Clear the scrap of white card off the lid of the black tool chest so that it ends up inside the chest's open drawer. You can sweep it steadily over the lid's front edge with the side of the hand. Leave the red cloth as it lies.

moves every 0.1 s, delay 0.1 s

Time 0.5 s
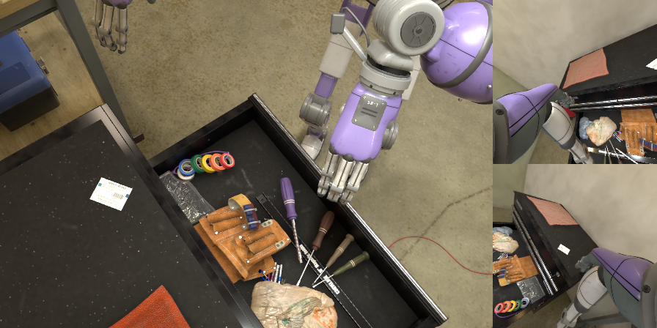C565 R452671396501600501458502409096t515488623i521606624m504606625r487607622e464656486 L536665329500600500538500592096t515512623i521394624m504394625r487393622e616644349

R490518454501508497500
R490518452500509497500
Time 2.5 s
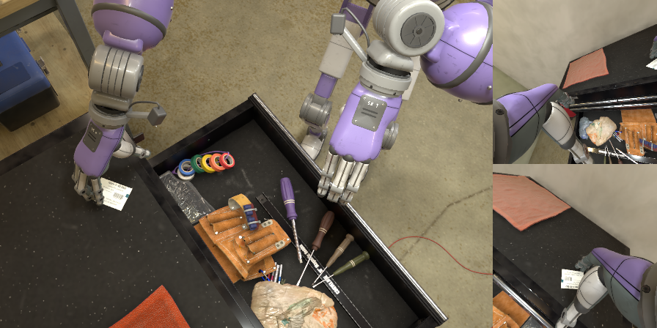C565 R445702338516599503430514430096t515488623i521606624m504606625r487607622e474635425 L536665329500600500538500592096t515512623i521394624m504394625r487393622e616644349

R500511501
R502508501501500498500
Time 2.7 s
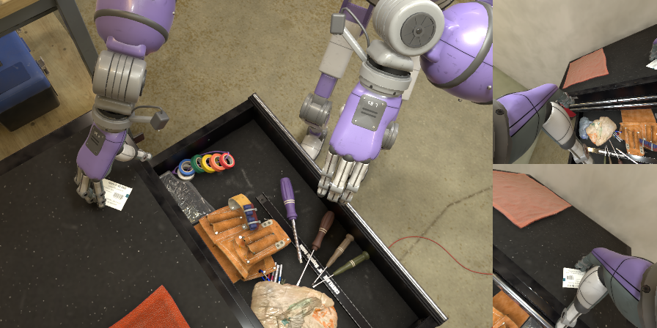C565 R446706338515599503430513430096t515488623i521606624m504606625r487607622e474635424 L536665329500600500538500592096t515512623i521394624m504394625r487393622e616644349

R506504503504500496500
R513502507507500493500
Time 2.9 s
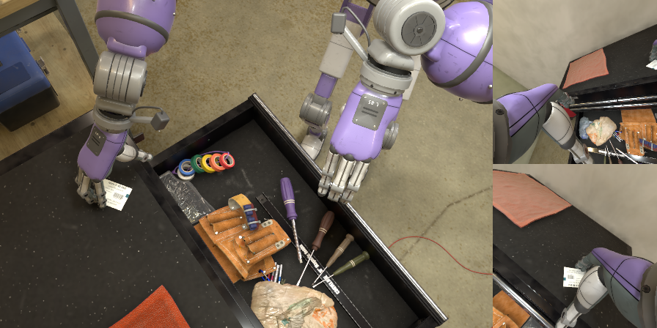C565 R446706338516599503430514430096t515488623i521606624m503608624r487607622e474636424 L536665330500600500538500592096t515512623i521394624m504394625r487393622e616644349

R522500511510500490500
R532499517512500488500m501494502
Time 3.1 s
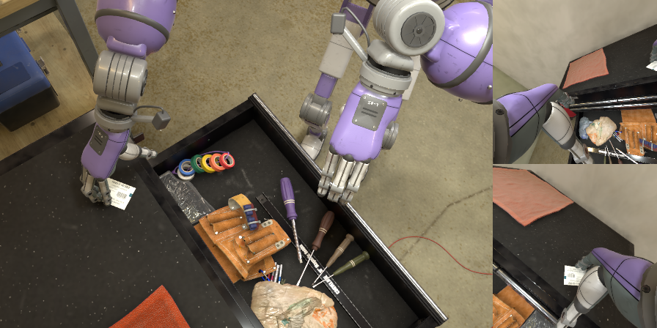C565 R448705339519598506430518430096t515488623i521606624m504611624r487607622e474636424 L536665329500600500538500592096t515512623i521394624m504394625r487393622e616644349

R541500523513499487500
R546501527511499489500m500492503
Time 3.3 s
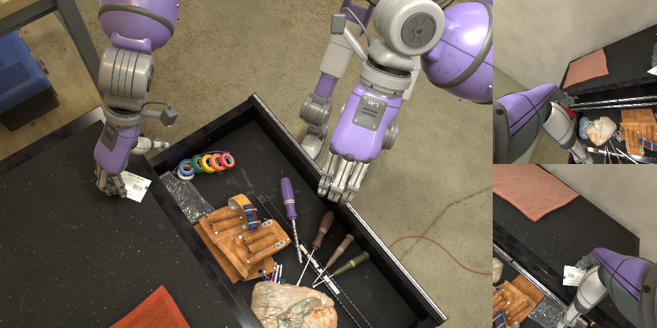C565 R454704342526596513432528432096t515488623i521606624m504611624r487607622e474634424 L536665329500600500538500592096t515512623i521394624m504394625r487393622e616644349

R550502529508500492500
R547498528505500495500m500494503
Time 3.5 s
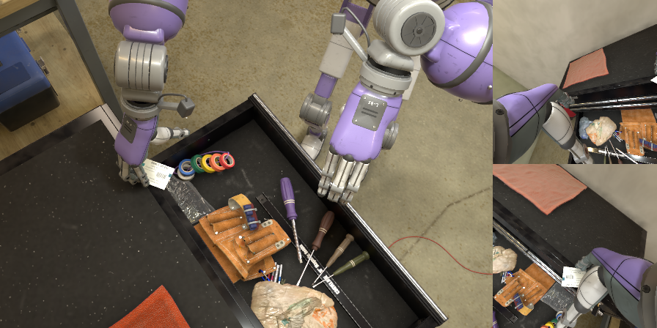C565 R467703349532592521435538434096t515488623i521606624m504606625r487607622e474631427 L536665329500600500538500592096t515512623i521394624m504394625r487393622e616644349

R539489523m500499501
R529481517m500502499
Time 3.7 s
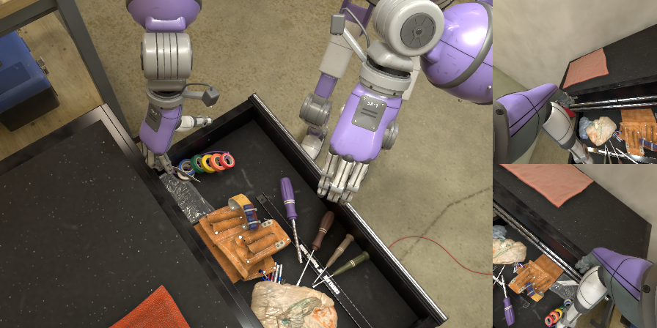C565 R474702354534591522435540435096t515488623i521606624m504603626r487607622e473627432 L536665329500600500538500592096t515512623i521394624m504394625r487393622e616644349

R519477512m500503499
R512477507m500503499
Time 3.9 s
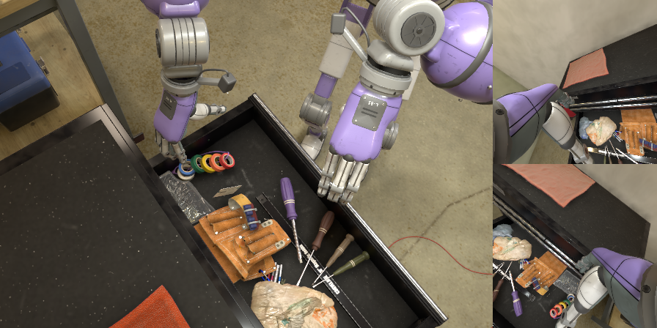C565 R481697358535591523436541435096t515488623i521606624m504604626r487607622e474623435 L536665329500600500538500592096t515512623i521394624m504394625r487393622e616644349

R506483503
R502491501
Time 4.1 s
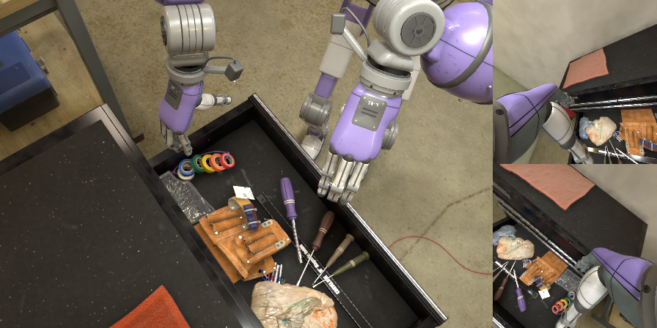C565 R483693359535591523436541435096t515488623i521606624m504606626r487607622e474621438 L536665329500600500538500592096t515512623i521394624m504394625r487393622e616644349

R500496500
R500499500
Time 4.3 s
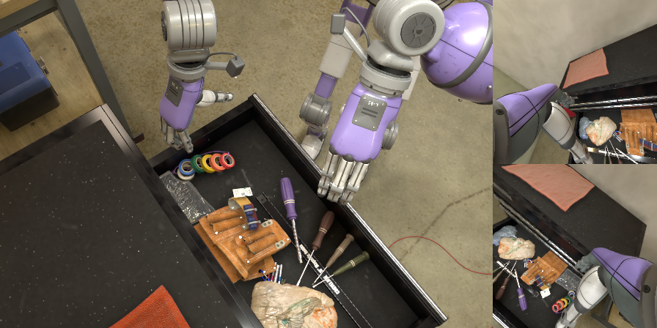C565 R484691360535591523436541435096t515488623i521606624m504606626r487607622e474620438 L536665329500600500538500592096t515512623i521394624m504394625r487393622e616644349

hold
hold
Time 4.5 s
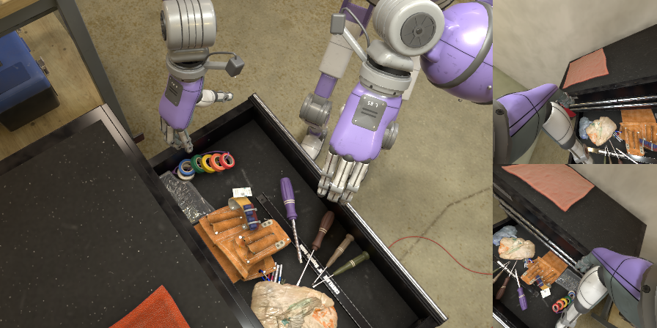C565 R484691360535591523436542435096t515488623i521606624m504606626r487607622e474620438 L536665329500600500538500592096t515512623i521394624m504394625r487393622e616644349

hold
hold
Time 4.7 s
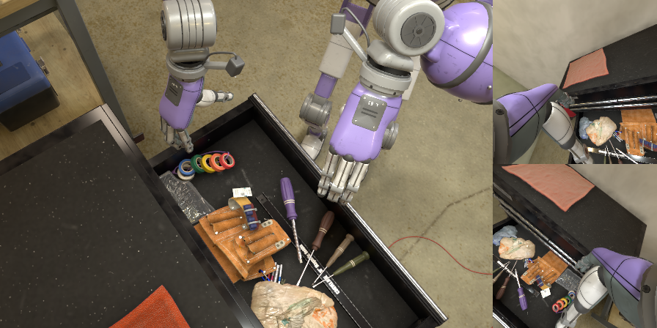C565 R484691360535591523436542435096t515488623i521606624m504606626r487607622e474620438 L536665329500600500538500592096t515512623i521394624m504394625r487393622e616644349

hold
hold
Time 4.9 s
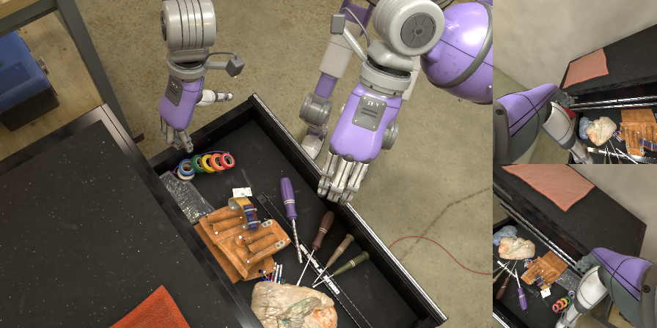C565 R484691360535591523436542435096t515488623i521606624m504606626r487607622e474620438 L536665329500600500538500592096t515512623i521394624m504394625r487393622e616644349

hold
hold
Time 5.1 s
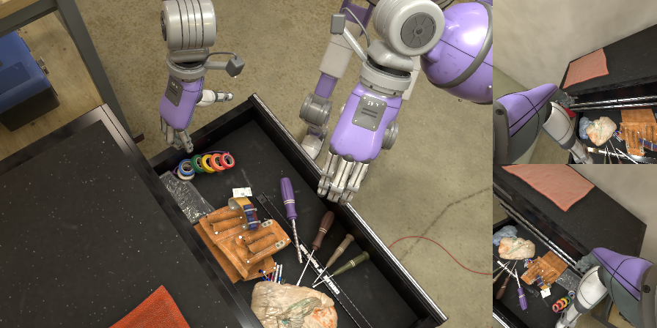C565 R484691360535591524436542435096t515488623i521606624m504606626r487607622e474620438 L536665329500600500538500592096t515512623i521394624m504394625r487393622e616644349

done
